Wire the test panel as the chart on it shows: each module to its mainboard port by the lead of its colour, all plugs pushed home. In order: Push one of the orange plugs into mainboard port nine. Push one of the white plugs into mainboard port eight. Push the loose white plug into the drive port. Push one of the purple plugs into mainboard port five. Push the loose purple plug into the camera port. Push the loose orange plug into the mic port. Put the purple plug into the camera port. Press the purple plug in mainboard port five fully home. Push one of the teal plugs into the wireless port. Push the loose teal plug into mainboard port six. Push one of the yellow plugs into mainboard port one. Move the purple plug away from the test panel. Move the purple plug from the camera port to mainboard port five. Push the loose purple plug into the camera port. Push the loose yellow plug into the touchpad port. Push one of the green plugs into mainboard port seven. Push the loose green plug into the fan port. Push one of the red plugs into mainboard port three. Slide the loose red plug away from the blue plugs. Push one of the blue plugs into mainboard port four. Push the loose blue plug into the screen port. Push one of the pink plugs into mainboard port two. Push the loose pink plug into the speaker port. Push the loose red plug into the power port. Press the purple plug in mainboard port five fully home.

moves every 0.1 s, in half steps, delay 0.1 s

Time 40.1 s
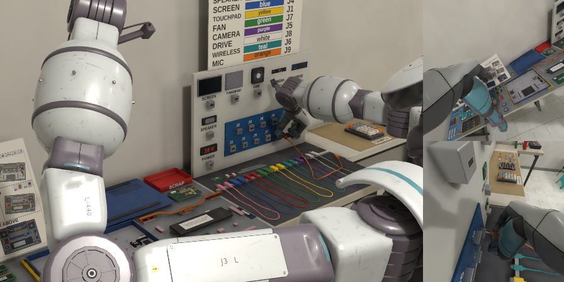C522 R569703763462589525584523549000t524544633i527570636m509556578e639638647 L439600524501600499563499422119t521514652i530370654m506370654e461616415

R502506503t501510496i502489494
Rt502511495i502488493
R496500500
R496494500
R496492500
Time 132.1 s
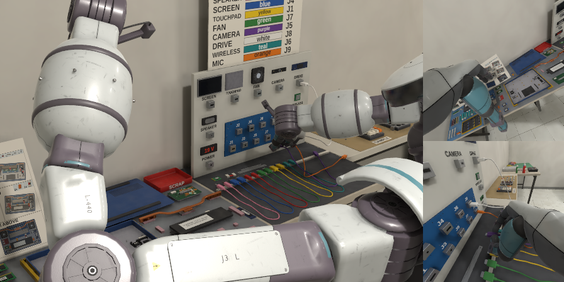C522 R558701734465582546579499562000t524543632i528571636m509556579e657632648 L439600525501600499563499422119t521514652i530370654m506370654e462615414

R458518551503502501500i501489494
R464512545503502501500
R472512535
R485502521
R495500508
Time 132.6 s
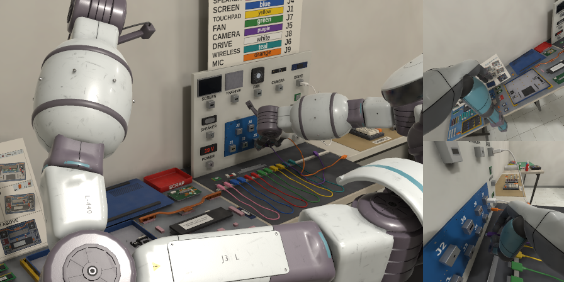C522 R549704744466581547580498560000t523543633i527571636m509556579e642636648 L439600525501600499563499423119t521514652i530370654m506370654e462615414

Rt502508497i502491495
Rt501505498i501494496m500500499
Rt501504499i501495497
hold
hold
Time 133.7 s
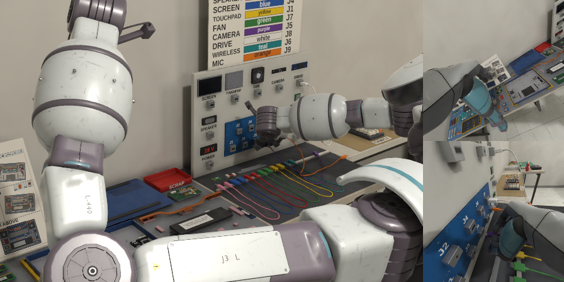C522 R548705745466581547580498560000t523543633i527571636m509556578e642636647 L439600525501600499563499422119t521514652i530370654m506370654e462615414

R489490505t502506498i502493497m500500501e460496496
R491498505500506500500t502507497i502492496e477494497
R499500505t502506498
R498500504500500500500i501493496
R499500505t501505499i500494497
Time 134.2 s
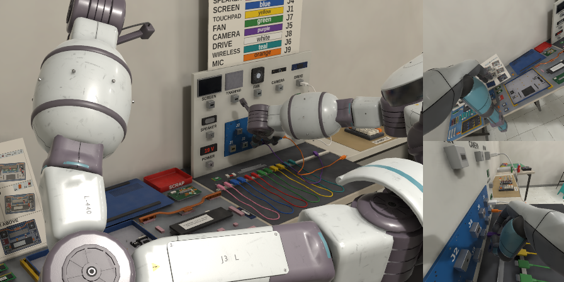C522 R547703746471580552586498552000t523543632i528571636m509556579e635636647 L439600524501600499563499422119t521514652i530370654m506370654e462615414

R499502503t502506498i501493496
R499504503t502507498i501492496
R499504503t502506498i501493496
R499504503t502507498i501492496
R499506503t503508497i502491495
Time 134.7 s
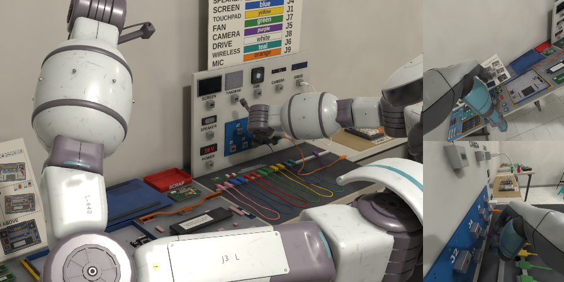C522 R547703746471580552585497552000t523543632i527571636m509556579e635636647 L439600524501600499563499422119t521514652i530370654m506370654e462615414

R502506503t503509496i502489494
Rt503511496i502488494
R500506504t503512495i502487493
hold
R502506503
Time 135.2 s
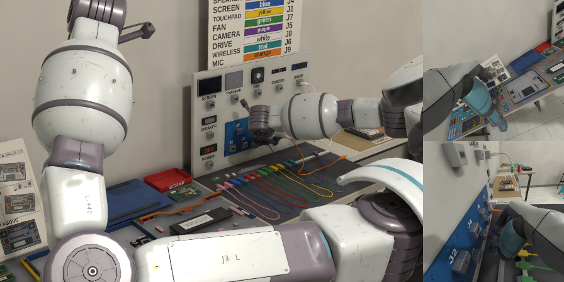C522 R547703747471580552585497552000t523543632i527571636m509556579e635636646 L439600524501600499563499422119t521514652i530370654m506370654e462615414

hold
R500504504
R498500504
R497500502
R494502501
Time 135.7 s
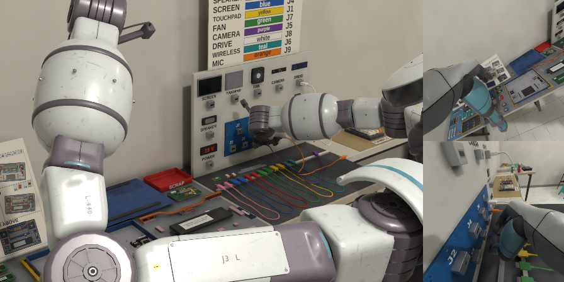C522 R548703747471580552585497552000t523543632i527571636m509556579e635636646 L440600524501600499563499422119t521514652i530370654m506370654e462615414

R493502504
R492502507
hold
hold
R496504505
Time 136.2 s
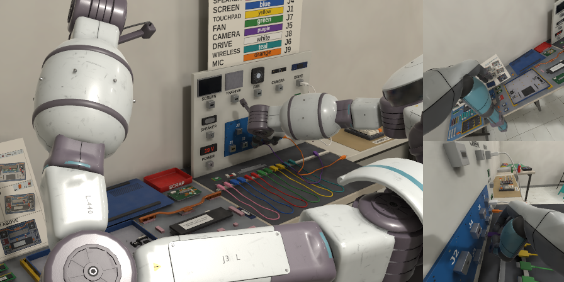C522 R547703747471580552585497552000t522544632i527571636m509556579e634637646 L440600524501600499563499422119t521514652i530370654m506370654e462615414

hold
hold
R496504505507500503500t504514494i503485491
R498506504512500504500t505518492i504481489
R496506505508496502500i504481488
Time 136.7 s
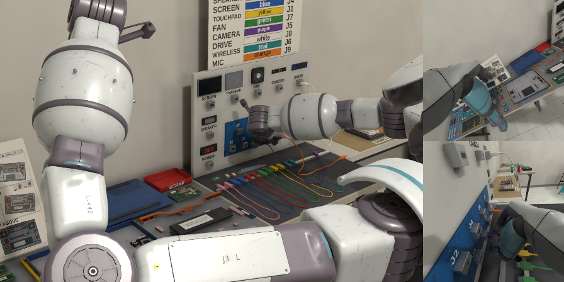C522 R547703747470579554586497552000t522544632i527571636m509556579e635637646 L440600524501600499563499422119t521514652i530370654m506370654e462615414

R497504507502492503500
R495504508501492509500t505518491
R494506509499498514500
R491504508500508512500
R488502507501516502500e457500495
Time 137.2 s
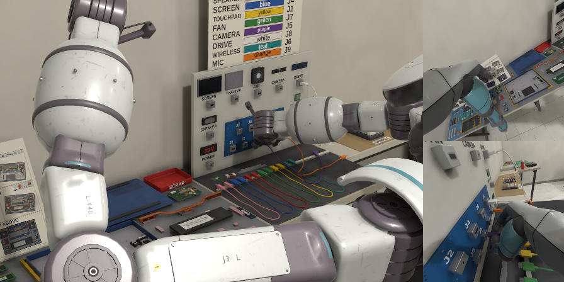C522 R547704747463574556584501555000t523544632i528571636m509556579e639638647 L440600524501600500563499422119t521514652i530370654m506370654e462615414

R486500508498512485500
R487496510495504473500
R492500510498498485500
R495502510500492504500
R495504510501494509500
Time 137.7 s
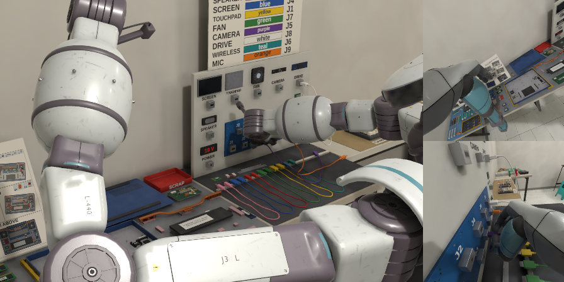C522 R546704748474577558587493549000t522544632i527572636m509556579e631638646 L439600524501600499563499422119t521514652i530370654m506370654e462615414

hold
hold
hold
R497500507t502509496i501489494
R499500503t500500501i500499500
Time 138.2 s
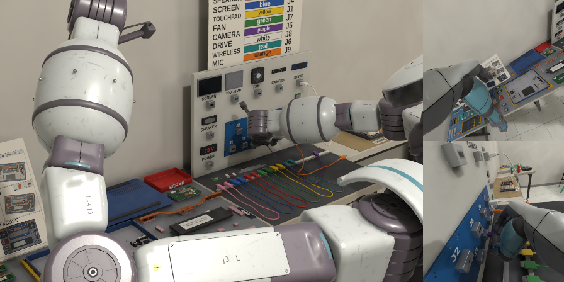C522 R546704748469576557586496551000t522544632i527572636m509556579e634638646 L440600524501600499563499422119t521514652i530370654m506370654e462615414

R500500500t500499500i501500500
R501500497i500501500
R505498492t500499500i500501500
R511494484t500501500i500499500
R521484473t500497499i500502499e541482506
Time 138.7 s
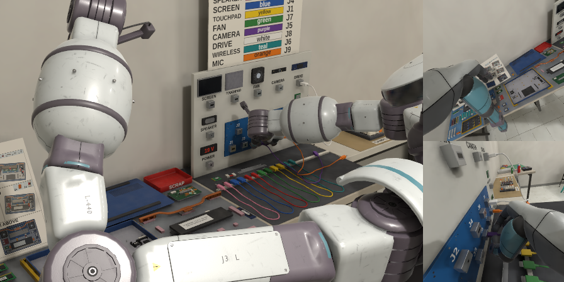C522 R547704747469576557586496551002t522542632i527573637m509556579e635638647 L439600524501600499563499423119t521514652i530370654m506370654e462615414

R529478466t501495500i499507499m500499504e546478507
R529480464498502501500t502495501i499507499m500500507e545482505
R529484464497506499500i499503500m500500507
R533486459497510499500m500500507
R536482452497512499500t501502501i500498500m500499508
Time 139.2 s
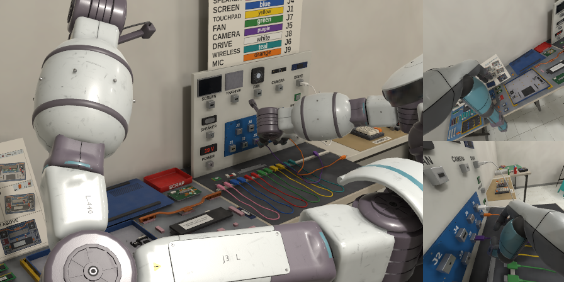C522 R554699738470576558587497549009t523538633i526580636m509555585e646633648 L440600524501600499563499422119t521514652i530370654m506370654e462615414

R547478446496514498500t501506501i501495500e545484501
R555476443495514499500t501505500i501495499e549480500
R566478446496516500500t500504500i501495500e556484499
R575480454497518499500i501495500e561488496
R585490474495518499500t499502500i500495500e558492495
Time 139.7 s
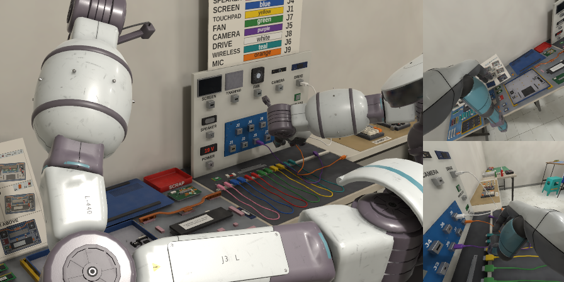C522 R568693724477577559592498538001t524543633i527574635m509554593e660630648 L439600524501600499563499422119t521514652i530370654m506370654e462615414

R592498498495518499500t500503500i500495500e557496494
R593508523495518499500t500504500i500495500e550502493
R589516539495518499500t500504500e538504493
R579528550495518499500t500504500e523510495
R570536554496516498500t500504500e512512497
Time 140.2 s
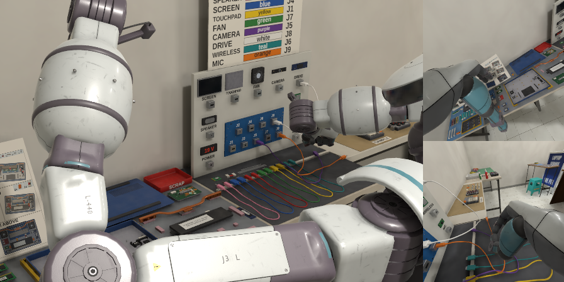C522 R592693725487580559597499523000t524547634i528566636m509554593e674629647 L440600524501600499563499422119t521514652i530370654m506370654e462615414

R553548549497516499500t500501499i500498499m500500499e496518500
R533556543497514499500t501501499i501497499m500500497e476524503
R515562533499514498500m500499496e464528503
R502564522500512500500m500500496e458530504
R492560514499510498500t500502499i500498499m500500496
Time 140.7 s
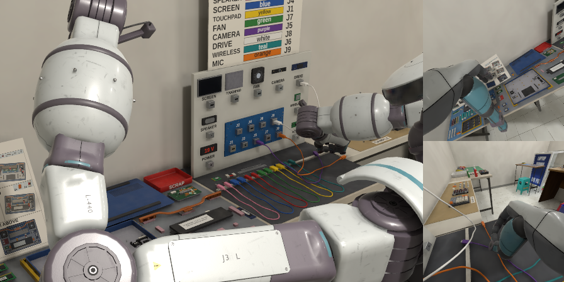C522 R605708738497582558600498507000t524548634i528565636m509554590e669637647 L440600524501600499563499423119t521514652i530370654m506370654e462615414

R490544515499508498500
R489524528500504500500m500500498
R488506542
R489498547t500499499i500502499m500500501
R487496548500500500500t500493500i499508500m500500503
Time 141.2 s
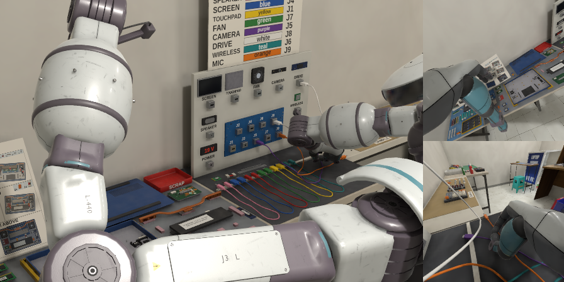C522 R603716746500582557600498502000t524548633i528565636m509554586e658641647 L440600524500600499563499422119t521514652i530370654m506370654e462615414

R487492548t500490501i498513500e452498501
R488492545t500491500m500500503e453496500
R492492529t500495500m500500503
Rm500500504
hold
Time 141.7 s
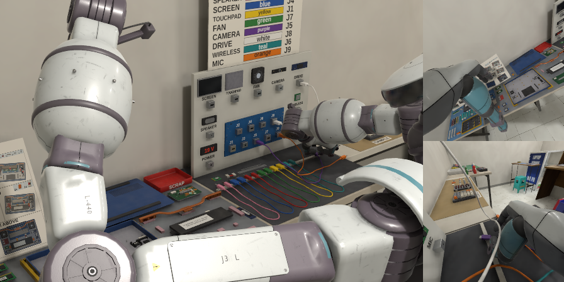C522 R600715757501582557600498502008t524538633i526578635m509554591e648641647 L439600525501600499563499422119t521514652i530370654m506370654e462615414

hold
hold
hold
hold
hold
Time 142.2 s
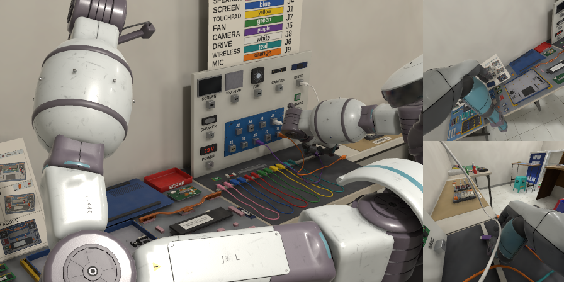C522 R600715757500582557600498502008t524538633i526578635m509554593e648641647 L439600525501600499563499422119t521514652i530370654m506370654e462615414

hold
hold
hold
R497506518500490500500
R495512531501482502500
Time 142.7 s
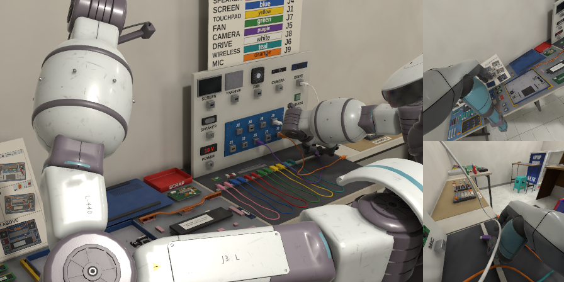C522 R600715757500582557600498503008t524538633i526578635m509554593e648642647 L439600524501600499563499422119t521514652i530370654m506370654e462615414

R496518524
R499520510500496500500
R498516501500498500500
R500508500
R500504500
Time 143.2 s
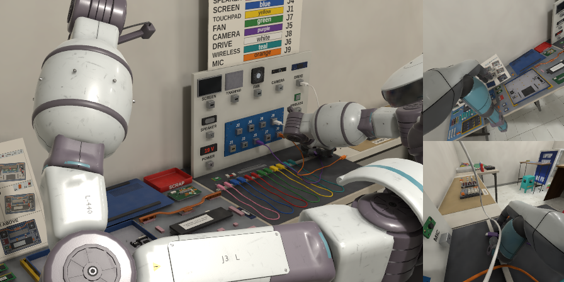C522 R599719761495582557599498511008t524538633i526578635m509554593e647644647 L439600525501600499563499422119t521514652i530370654m506370654e462615414

hold
Rt499502500i500498500
Rt499506500i500495500
Rt499505500
Ri500495500
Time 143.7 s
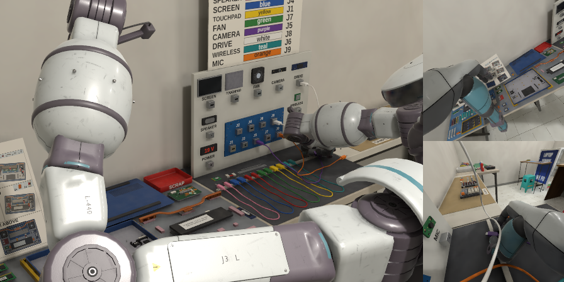C522 R599719761495582557599499511002t525542633i527575636m509554593e647644647 L439600524501600499563499422119t521514652i530370654m506370654e462615414

Rt500502500i501495500
Rt499499500i500498499
Rt500504498i501494497m500500497
Rt501509496i502491495m500499496
Rt501510496i502490495m500499496
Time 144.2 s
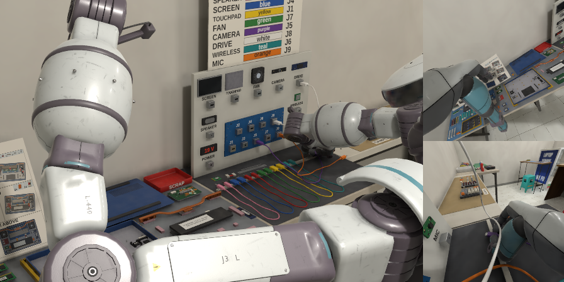C522 R599719761495582557599499511000t525542633i527571635m509554591e647644647 L439600524501600499563499422119t521514652i530370654m506370654e462615414

Rm500500496
Rt500510496m500500496
Rm500500496
Ri502490495m500500496
hold
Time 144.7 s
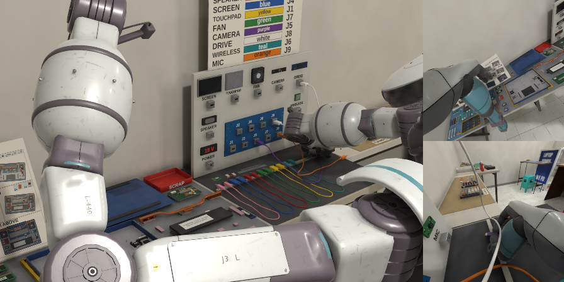C522 R599719761495582557599499511000t525543633i527571635m509554584e647644647 L439600524501600499563499422119t521514652i530370654m506370654e462615414

Rm500500496
hold
R500500500
R500498500m500501498
R500492500t501509497i501491496
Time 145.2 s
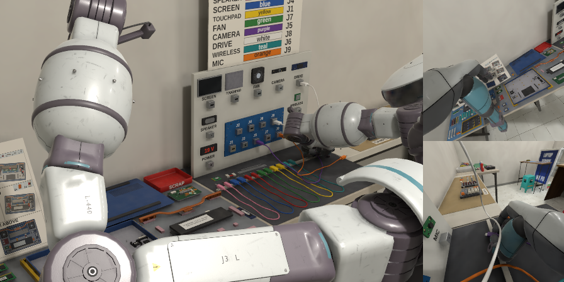C522 R599719761495582557599499511000t525543633i528571635m509554580e647644647 L439600524501600499563499422119t521514652i530370654m506370654e462615414

R502486499t500505498i500494497m500502498
R508484490i500495498
R516486481
R532490464e562482502
R543494448t501506498i501493497e583480499
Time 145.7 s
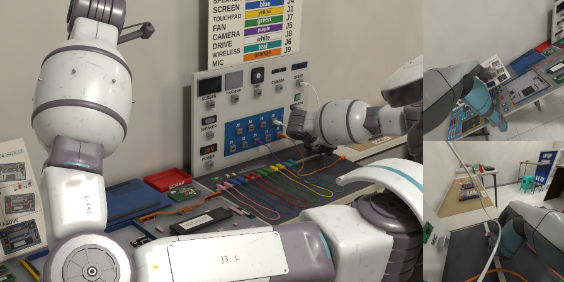C522 R601716758495582557599498511000t524543633i527571636m509556578e652642647 L439600524501600499563499422119t521514652i530370654m506370654e462615414

R551494438i501494497e593484495
R550490439i501493496e588482491
R535474458498496501500t501508497i502492496
R517458478498494501500t501509496i502491495
R508446486497492499500t501510496i502490495
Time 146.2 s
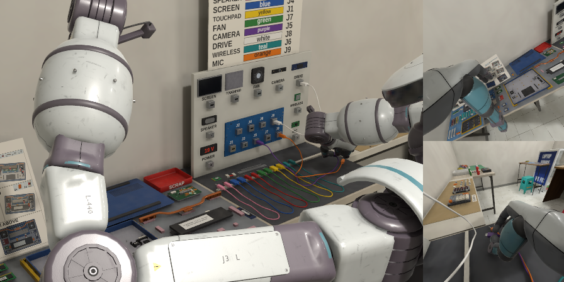C522 R613710744493582557599499513000t524543633i527571636m509556578e677636646 L440600524501600499563499422119t521514652i530370654m506370654e462615414

R502434487499490498500t501508496i501491495
R496422486500488500500t501507497i501492496e532464495
R486418485500486500500t501506497i501493496e529462494
R474414488500486500500t501508497i502492496e519464496
R463416490499486498500t501506497i501493496e506472499
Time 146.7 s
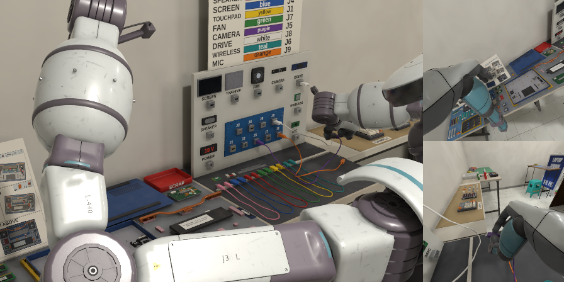C522 R610689740487582556597498525000t524543633i527571636m509556578e685627644 L440600524501600499563499422119t521514652i530370654m506370654e462615414

R452412494500484500500t501508497i501492496e492466502
R444416496500484500500t501506497i501493496
R439418504500484500500t501505498i501494497
R435426512500484500500
R429436526500484500500e454476509
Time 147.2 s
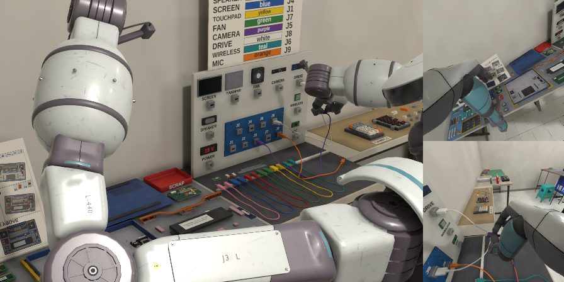C522 R596668740480582554592498538000t524543633i527571636m509556578e682620645 L440600524501600499563499423119t521514652i530370654m506370654e462614414

R428450539500484500500e439474511
R431468549500484500500e438482510
R435482556501486502500t501507497i501493496
R448500557502488499500t501508497i502492496
R454500556503488501500t501509496i502491495
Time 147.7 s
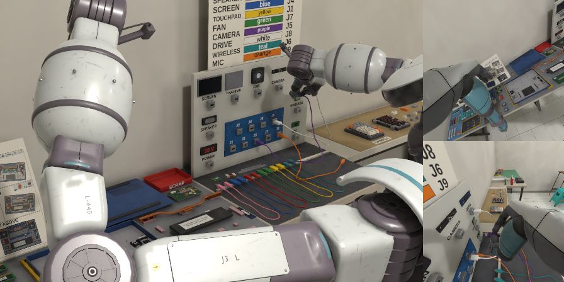C522 R576658753473583549586498551000t524543633i527571636m509556578e662616648 L439600524501600499563499423119t521514652i530370654m506370654e462615414

R462504549503490501500t501510496i502490495
R470504539503492501500i502489494e461502501
R483502522e478498499
hold
Rt501509496i501491495
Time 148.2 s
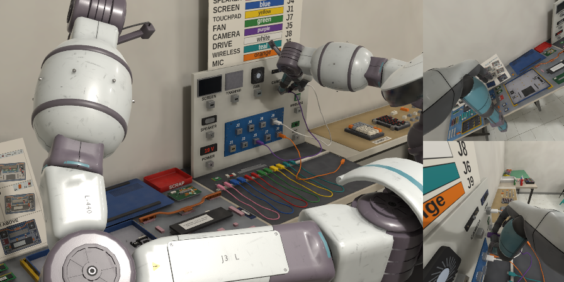C522 R569659762470583548583498556000t524543633i528571636m509556578e653616648 L439600525501600499563499422119t521514652i530370654m506370654e462615414

Rt501506498i500494497
R500502500t501505498
hold
R494496501501506502500
R491492501503510501500
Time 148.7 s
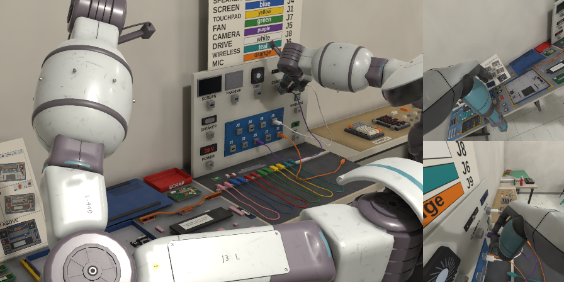C522 R569659762470582548583498556000t524543633i527571636m509556578e653616648 L439600525501600499563499422119t521514652i530370654m506370654e462615414

R490494503503508501500t501507497i501493496
R495500508t501506497
R496502505i501494497
R499502503
Rt501507497i501493496
